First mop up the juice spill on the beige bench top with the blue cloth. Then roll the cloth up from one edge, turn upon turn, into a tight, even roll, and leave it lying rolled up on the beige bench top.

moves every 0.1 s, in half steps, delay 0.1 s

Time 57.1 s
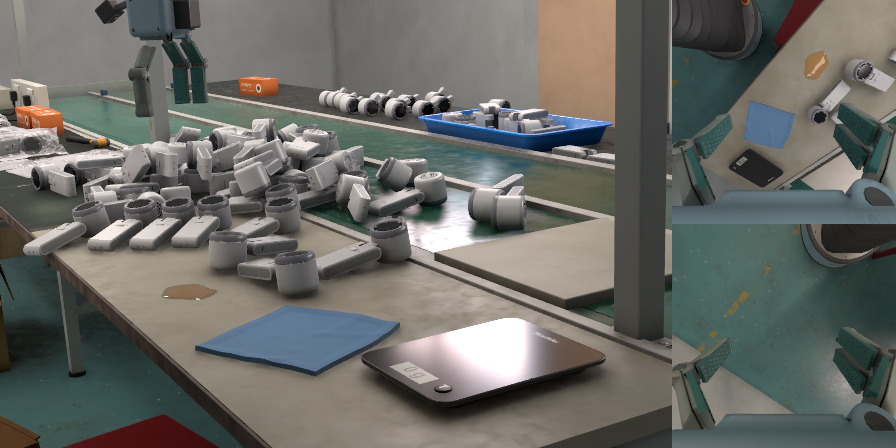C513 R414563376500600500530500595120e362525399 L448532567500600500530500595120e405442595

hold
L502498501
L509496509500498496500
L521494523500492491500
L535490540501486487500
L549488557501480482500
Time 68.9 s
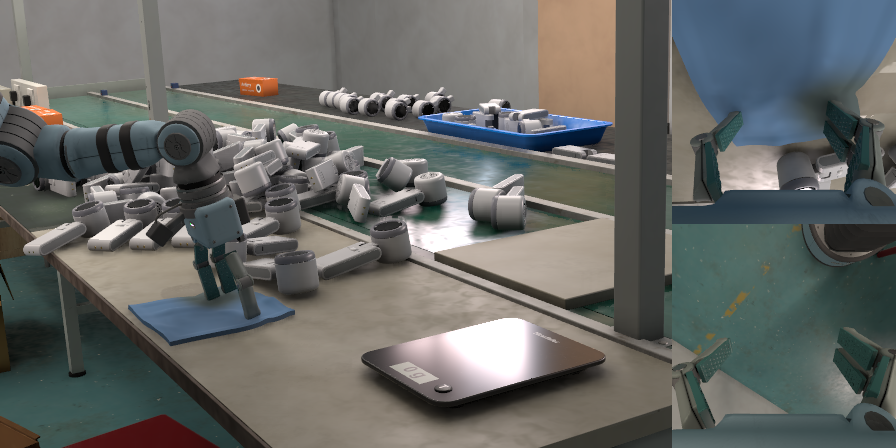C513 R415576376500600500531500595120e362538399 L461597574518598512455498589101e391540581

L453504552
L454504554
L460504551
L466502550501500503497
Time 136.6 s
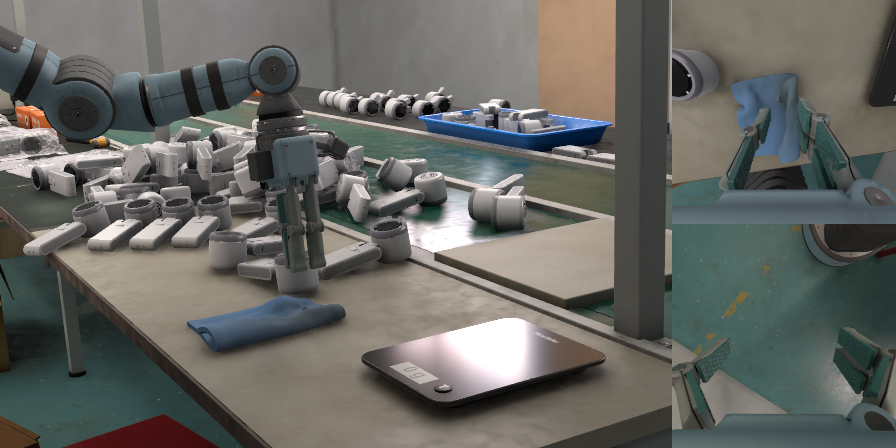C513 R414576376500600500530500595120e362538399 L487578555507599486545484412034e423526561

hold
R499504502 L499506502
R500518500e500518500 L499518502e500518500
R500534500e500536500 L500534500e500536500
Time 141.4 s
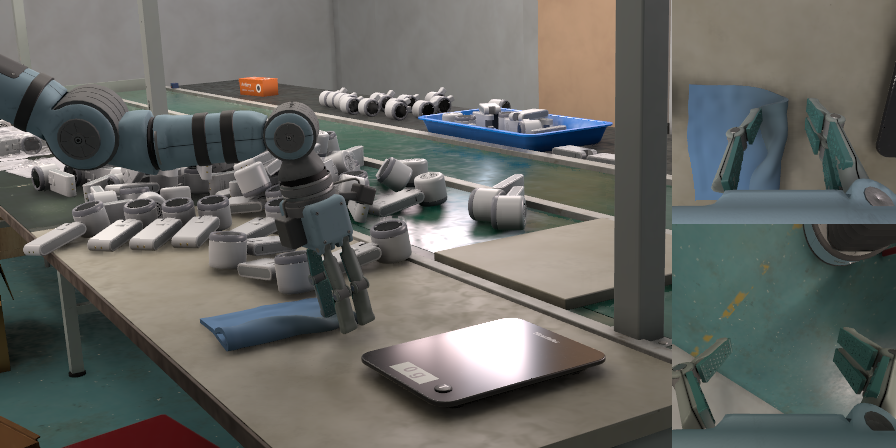C513 R414586376500600500530500595120e362548399 L500594544521598505546495411056e428533544

L507480488
L495462497500500500504
L464458498498496512500
L435466494496496523503
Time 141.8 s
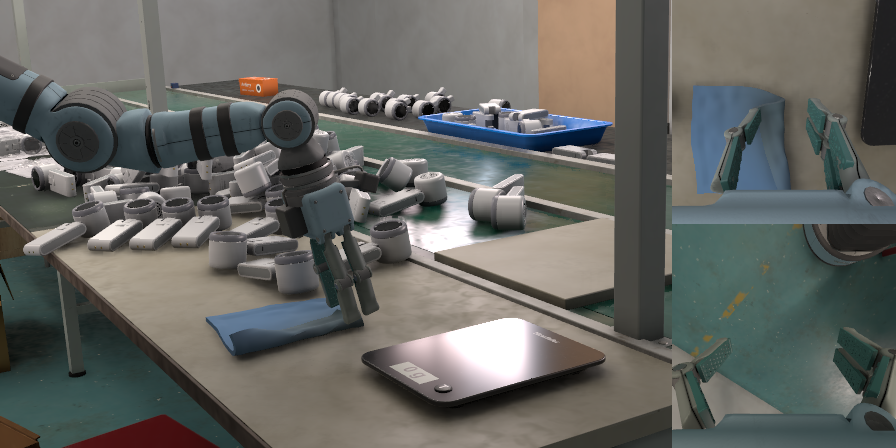C513 R414586376500600500530500595120e362548399 L496587543518598505545496411062e426535545

L415482487494498531500
L414496486490500534500
L440502489493500526500
hold
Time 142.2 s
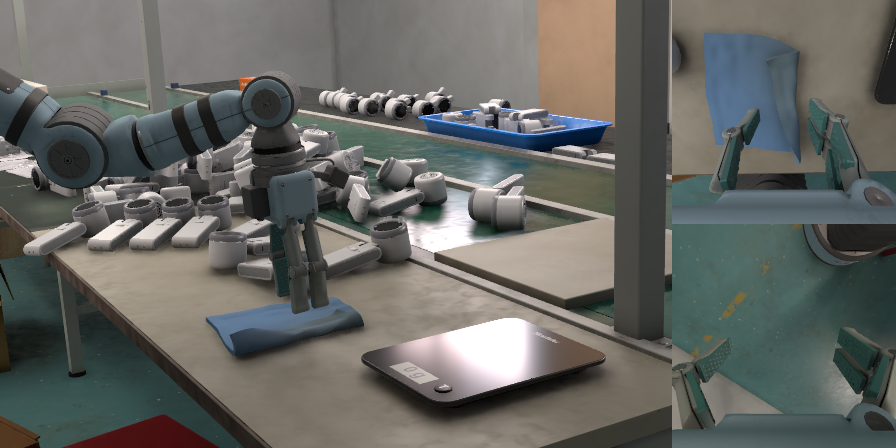C513 R414586376500600500530500595120e362548399 L482585540501600500545500411062e423539547

hold
hold
L525510509502506497492
L549520518505512491500
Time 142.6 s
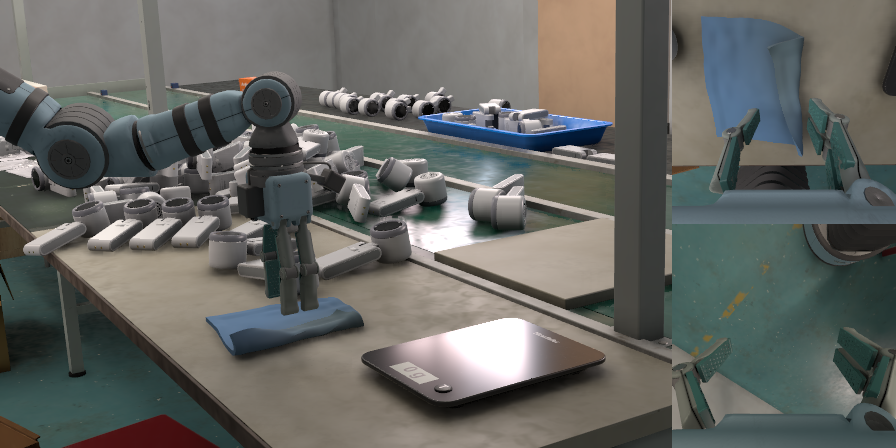C513 R414586376500600500530500595120e362548399 L485587541501600501543500410055e424537546

L553530520504516489500
L543534517505516487500
L526530510503512490500
L510522503501506494486
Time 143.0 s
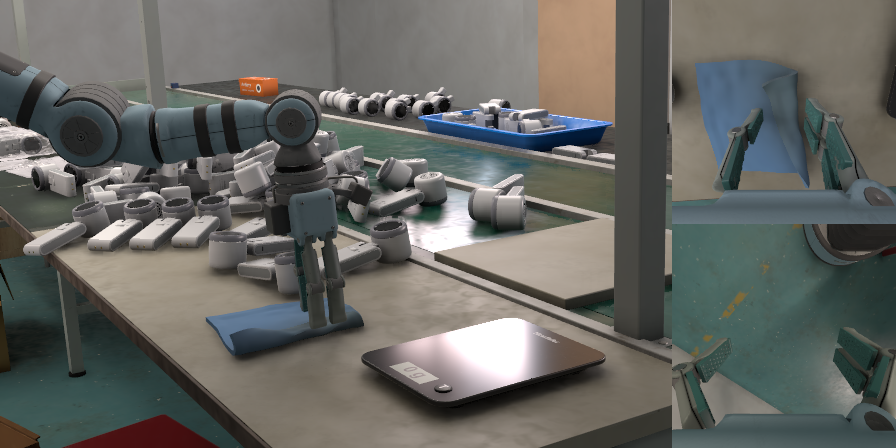C513 R414586376500600500530500595120e362548399 L493593544507600503535500406052e429531545

L504512497
L504504493501500498483
L506500490
L504500489500500500490
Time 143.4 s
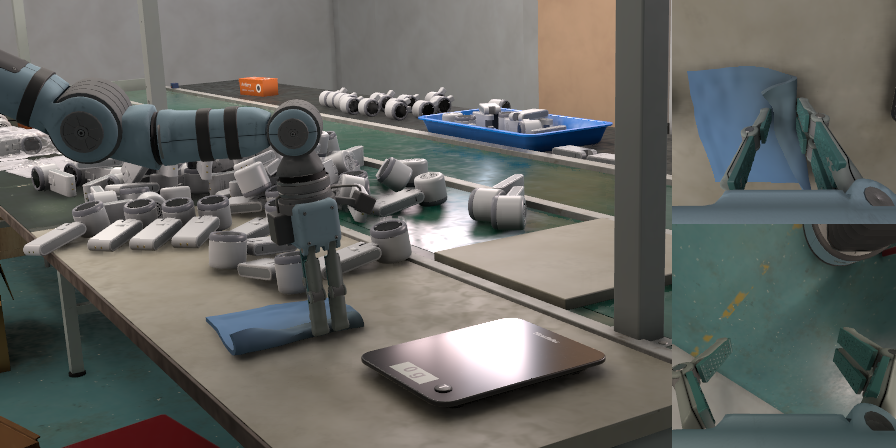C513 R414586376500600500530500595120e362548399 L493594543508600503534500406027e429530544

L504500489500500500490
L503500490501500498490
L503502490501500498490
L504502489
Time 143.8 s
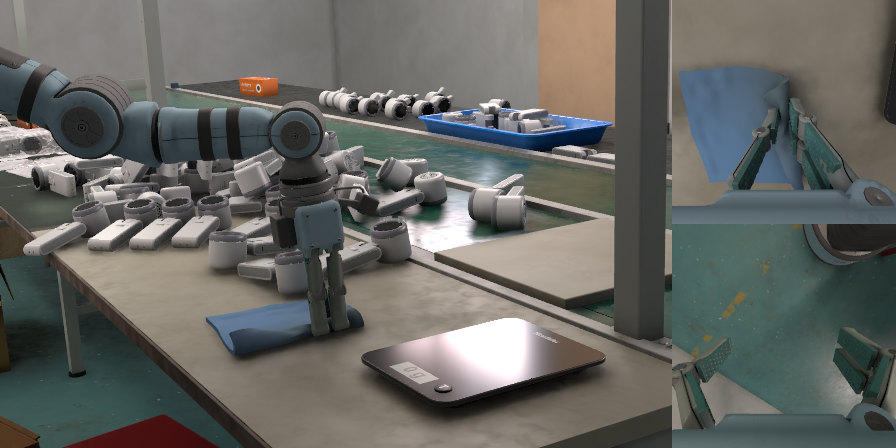C513 R414586376500600500530500595120e362548399 L494594541508600503534500406009e430529542

hold
hold
hold
L498500503484500496500
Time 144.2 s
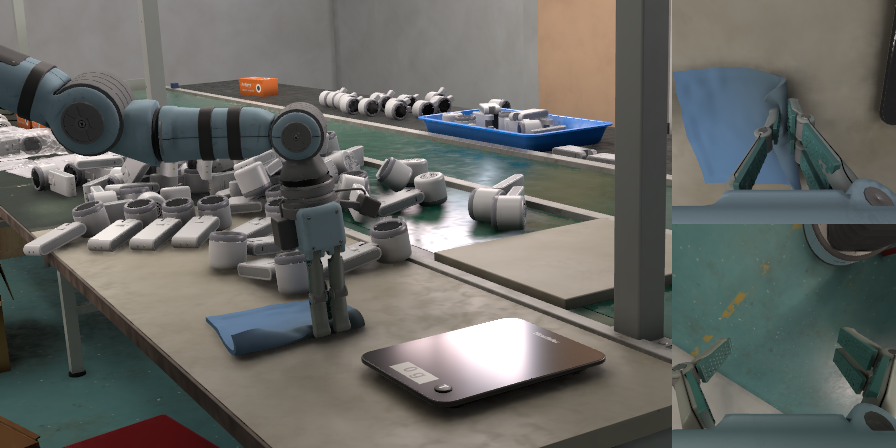C513 R414586376500600500530500595120e362548399 L494594540508600503534500406009e430528541

L499498506469502490500
L497498510464502487500
L497498510462500486500
L494498510464498487500
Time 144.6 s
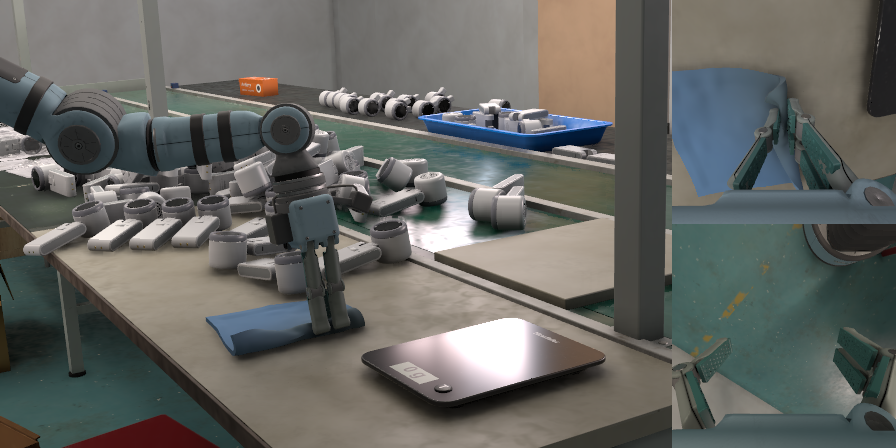C513 R414586376500600500530500595120e362548399 L494594541517597481533477409009e424536552

L496496511464496487500
L496498511466496488500
L495498513469496490505
L494496515487498499500
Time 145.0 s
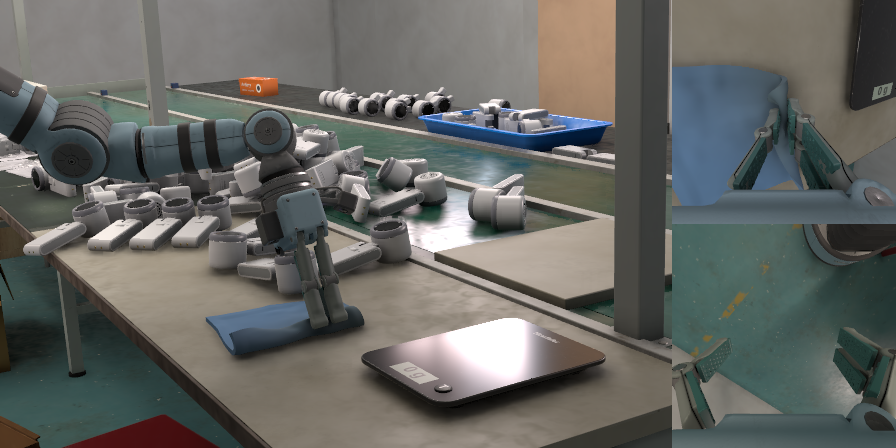C513 R414586376500600500530500595120e362548399 L493594543525588460532454417009e419540562

L493496517504502509513
L495496518520504513500
L495498518529506514509
L495498518532506513500
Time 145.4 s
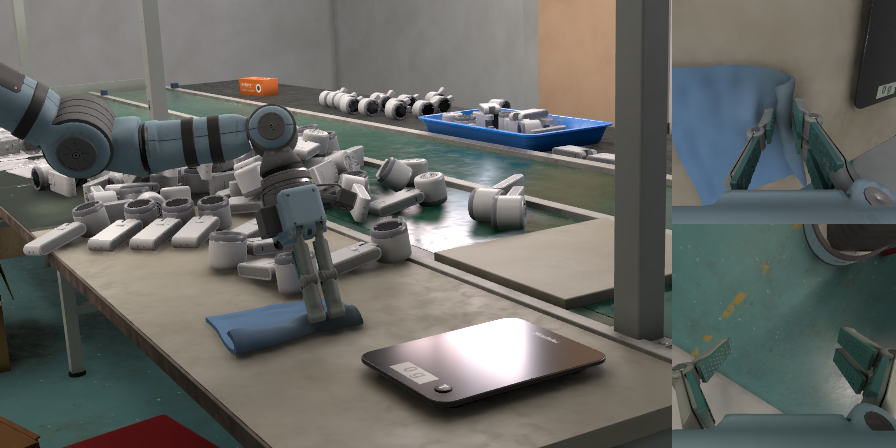C513 R414586376500600500530500595120e362548399 L492593547518593469533464413030e422537561

L494498519530504512512
L493498521528502511500
L492500523527500508512
L490500522521500507500
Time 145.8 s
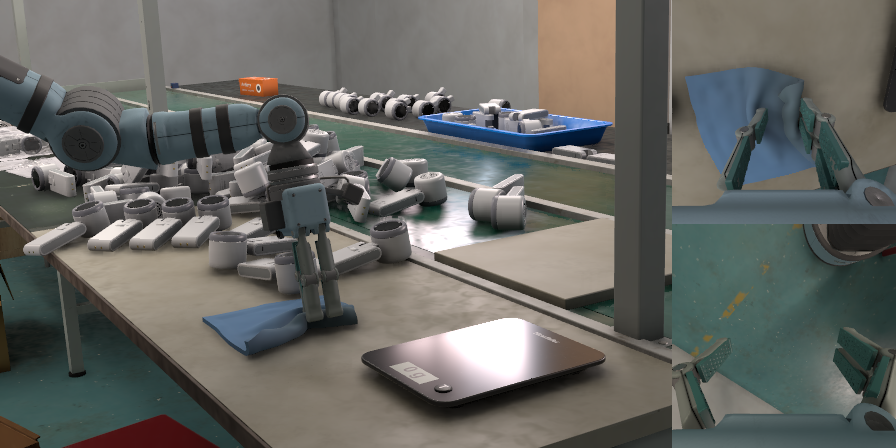C513 R414586376500600500530500595120e362548399 L490593552510599489534487407050e425535556

L490496522517500507503
L492480514510500506500
L488464500508500507504
L472460473507500508500
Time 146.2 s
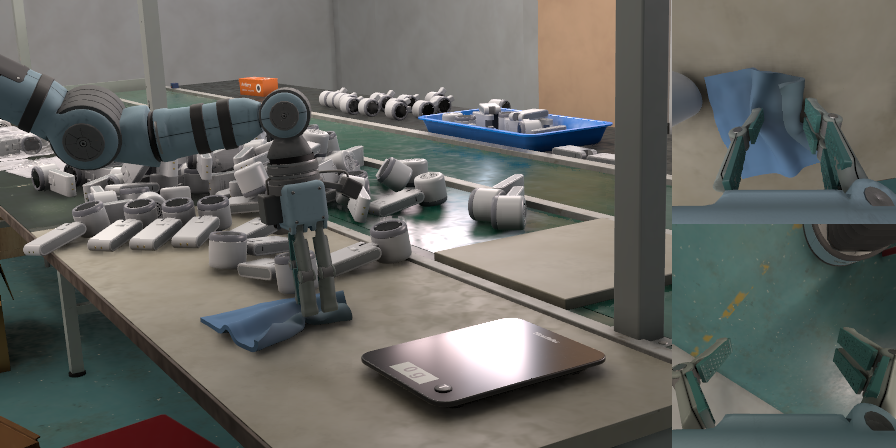C513 R414586376500600500530500595120e362548399 L488588553505600497534495406056e425534555

L453464449508498511504
L444476437506500510500
L449490444
L465500464500500504500
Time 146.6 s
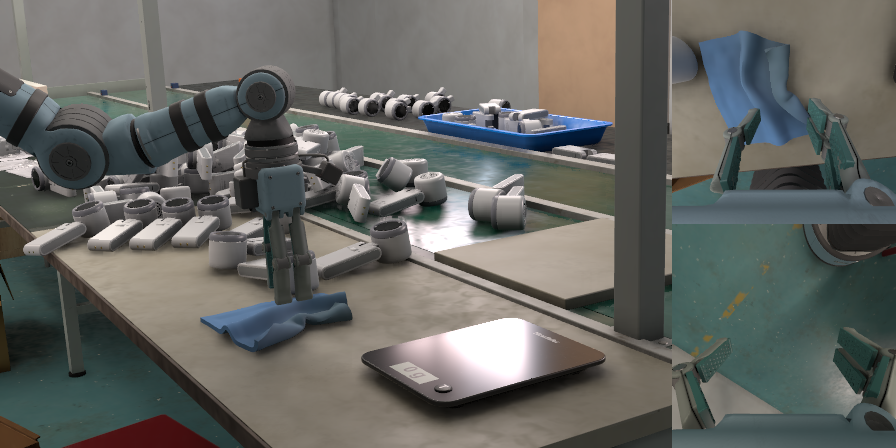C513 R414586376500600500530500595120e362548399 L479584543502600501534500406060e421542551

L486502488
hold
hold
L525508509496492500497
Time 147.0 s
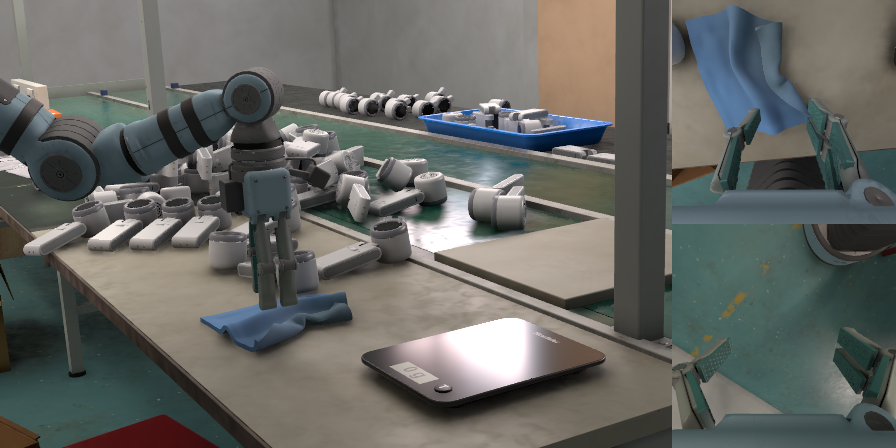C513 R414586376500600500530500595120e362548399 L478584542500600500535500406060e420542550

L548516520492486498496
L558526535491484495500
L553534541492484493500
L534542530
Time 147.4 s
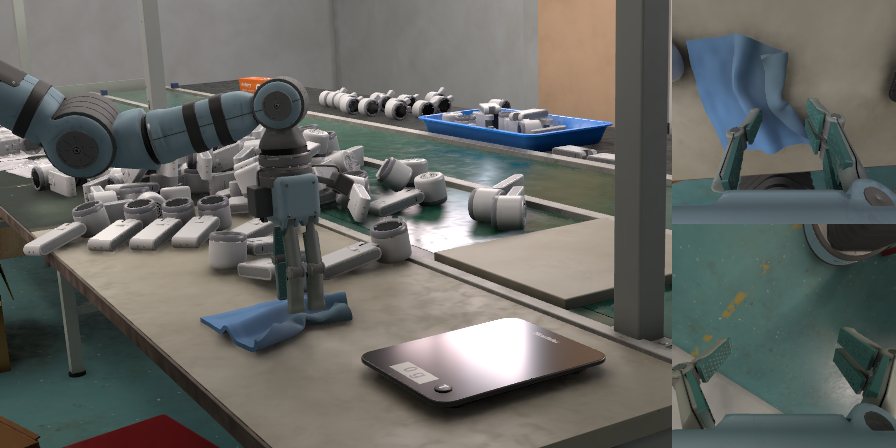C513 R414586376500600500530500595120e362548399 L487589548501600494544495411056e426533551

L516540513
L509526496
L508510486
L510502474
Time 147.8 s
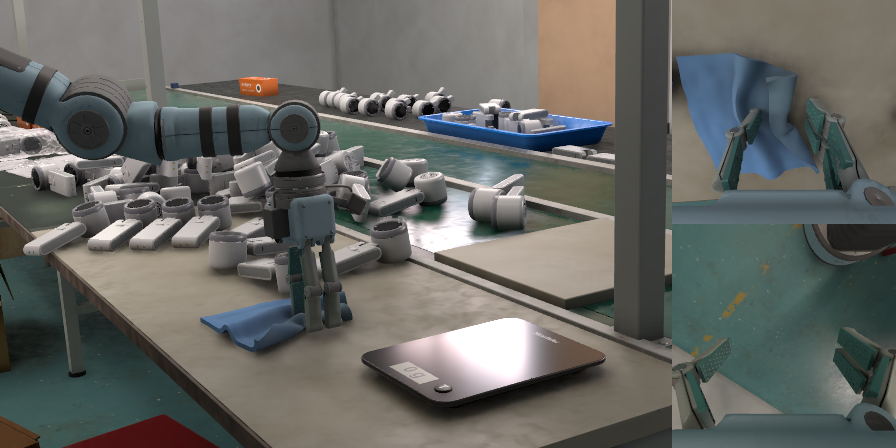C513 R414586376500600500530500595120e362548399 L490595548503600494546494411057e429530549

L514502462
L513502452498500499500
L509502450
L506502448
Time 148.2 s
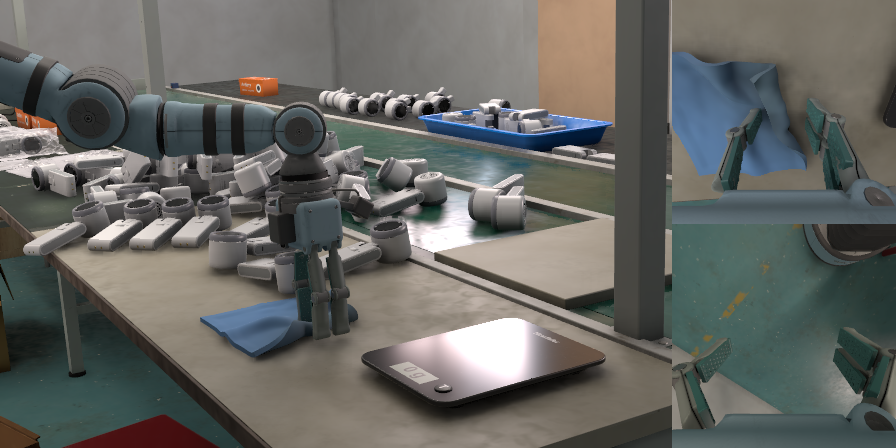C513 R414586376500600500530500595120e362548399 L492595539503600494546494411057e431526543

L505502450
L504502456
L503502465
L502502480
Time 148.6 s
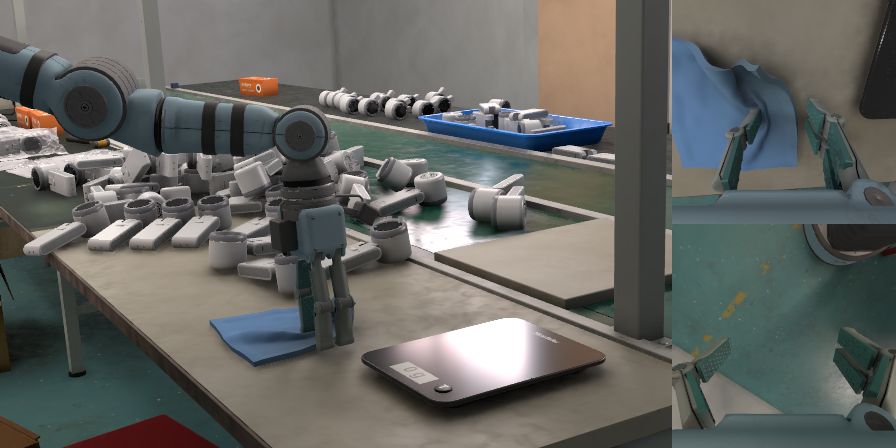C513 R414586376500600500530500595120e362548399 L493595531503600494546494411057e433523538

hold
hold
L500502500
hold
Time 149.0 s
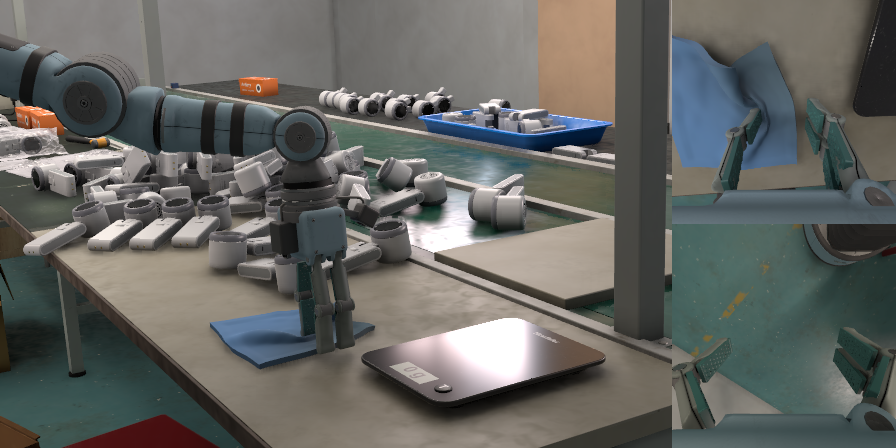C513 R414586376500600500530500595120e362548399 L493595530503600494546493411057e433523537

hold
L503480506504500493500
L504458518510500487500
L513456551514498483500
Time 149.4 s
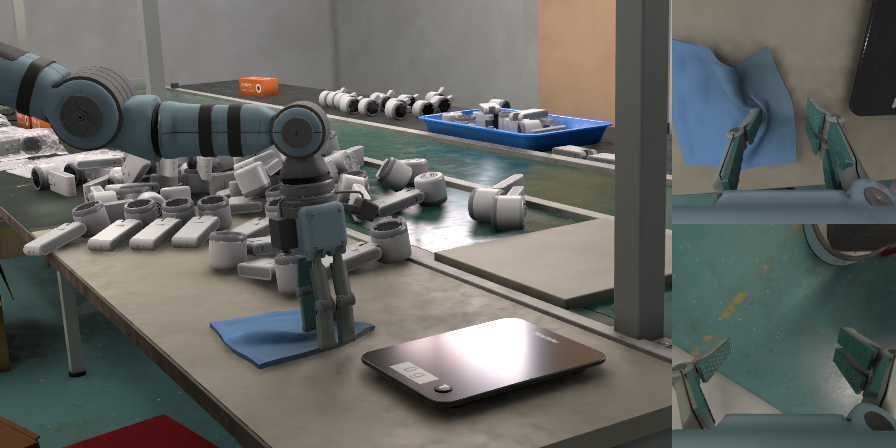C513 R414586376500600500531500595120e362548399 L493589532509600499545495411056e429531539

L528468582515498481500
L528494589513498480500
L519518577508498482500
L510538549505500487500
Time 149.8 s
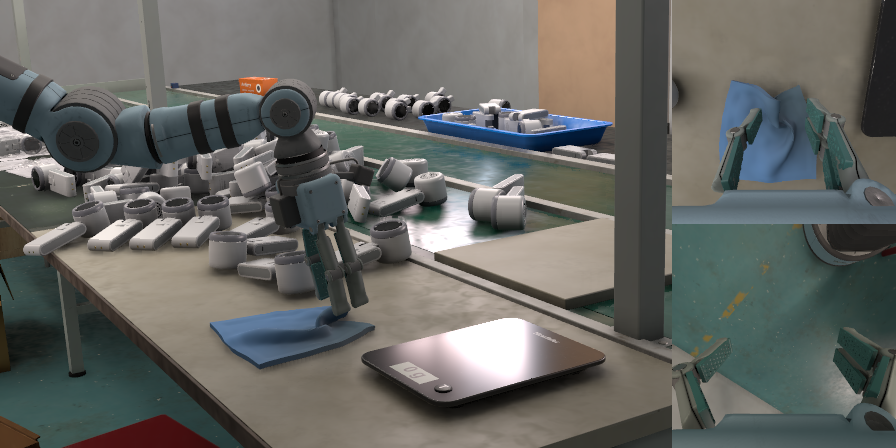C513 R414586376500600500530500595120e362548399 L498590549522597506546495411056e426535547

L504546523504500493516
L502534505
L506516501503500499532
L508508502
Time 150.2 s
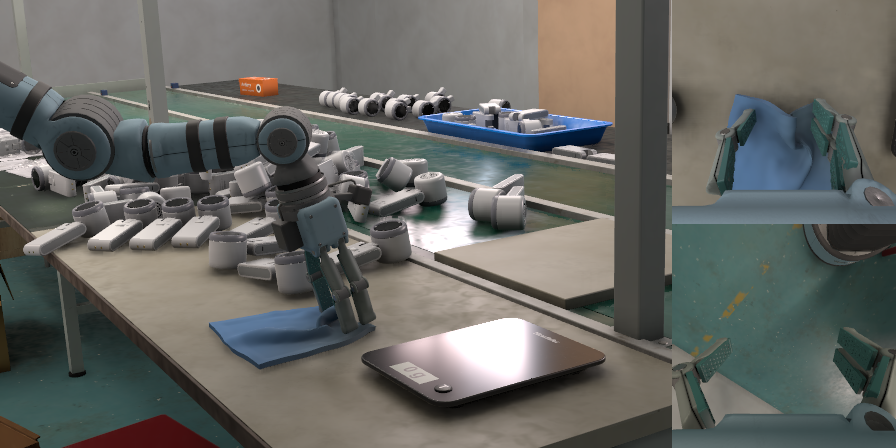C513 R414586376500600500530500595120e362548399 L499595550523597508546496411086e426536547

L510508503502500501520
L511510504
L512508502500500500507
L505484498
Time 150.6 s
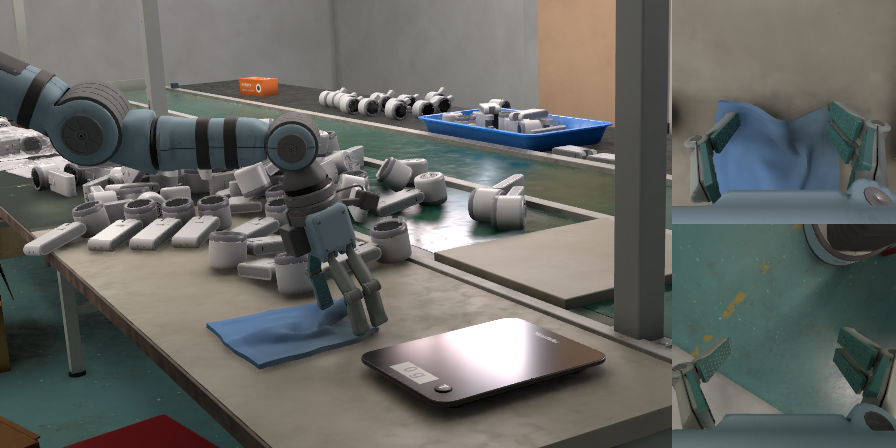C513 R414586376500600500530500595120e362548399 L501597550522597508546497411105e429530546

L498458492500500500490
L476452469498500503490
L452458439495502509460
L457468412496500516460
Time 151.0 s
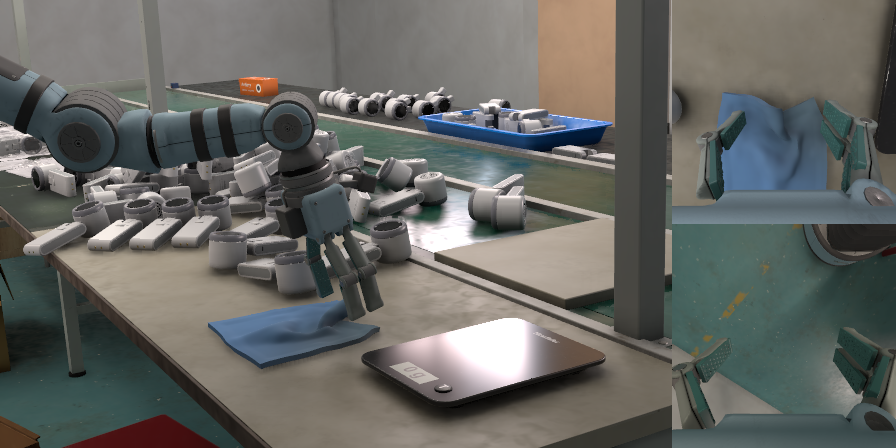C513 R414586376500600500530500595120e362548399 L497589544521598507545497411087e425537545

L478476403497500521460
L496486429500500516466
L498494471
hold
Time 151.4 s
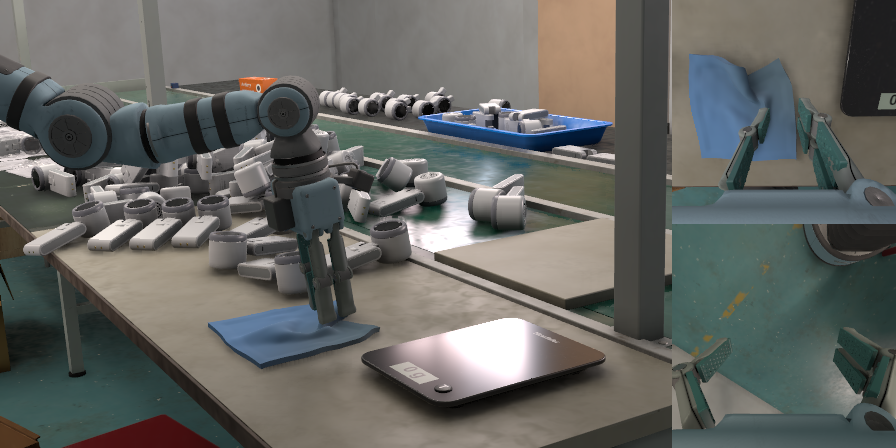C513 R414586376500600500530500595120e362548399 L494586530511599507545501411037e428531536

L498498503497500501500
hold
hold
L506522506496500500496
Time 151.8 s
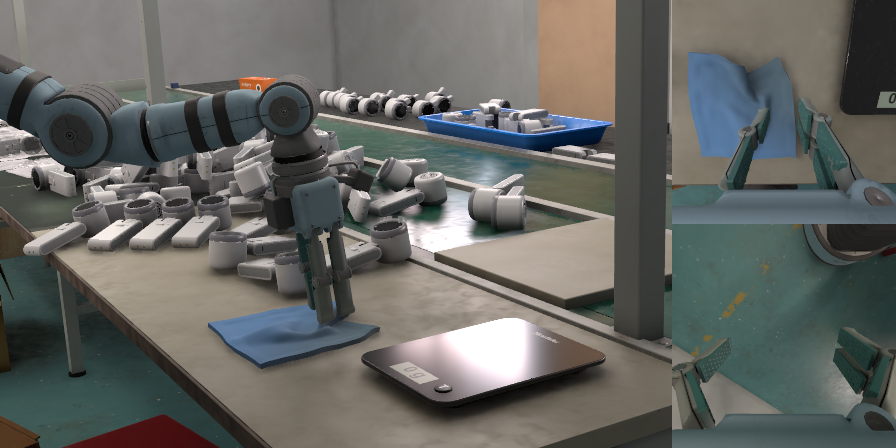C513 R414586376500600500530500595120e362548399 L494585531511599505545500411037e428531536

L512544511492500498500
L508552511492500498500
L504542505495500497489
L501524498
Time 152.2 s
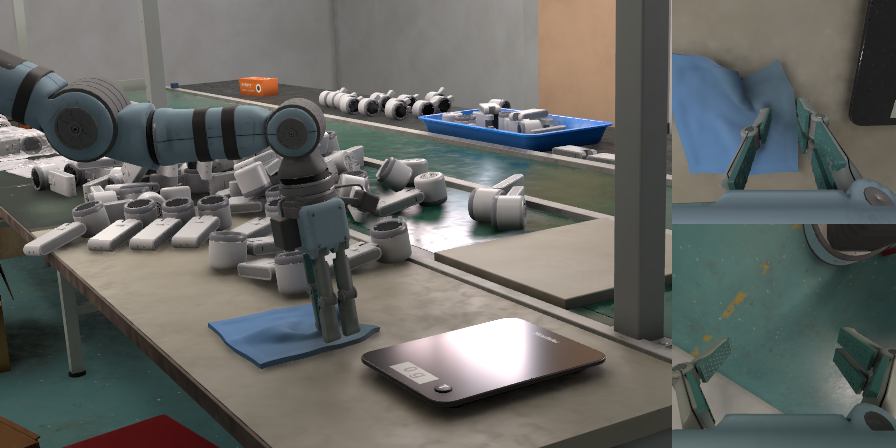C513 R414586376500600500530500595120e362548399 L496594532511599501546496411025e430529538

L503508495499500497490
L504508493501500498490
L506506494500500500493
L504506493500500500494
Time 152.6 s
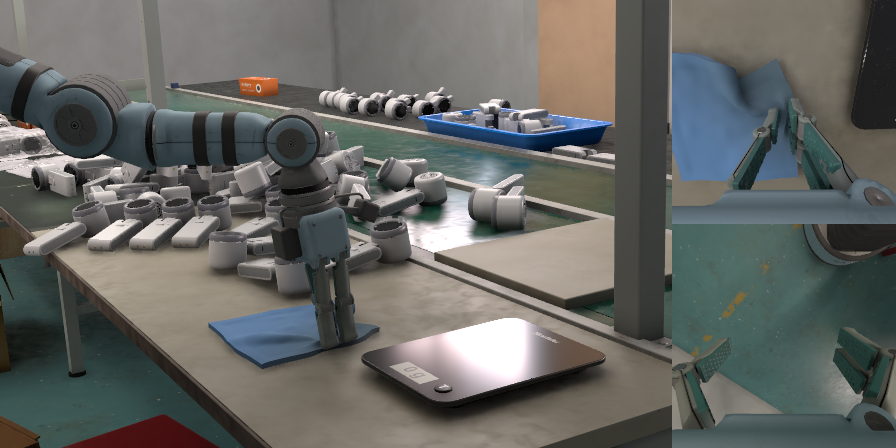C513 R414586376500600500530500595120e362548399 L496595531512599501546495411005e430528537

L503506495
L502502497
L501498498497500498500
L496486511490502494500
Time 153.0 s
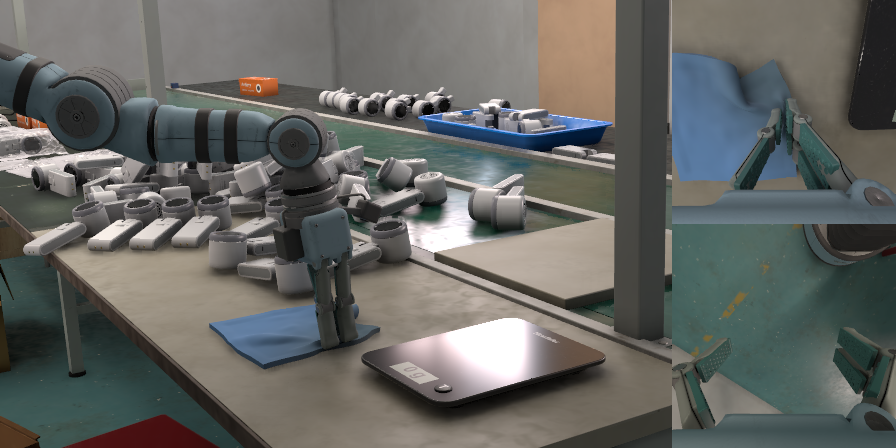C513 R414586376500600500530500595120e362548399 L497595531513599500546495411004e431528536

L491470525478502490500
L479452541473504487500
L474440552468504487500
L469438560466504490500
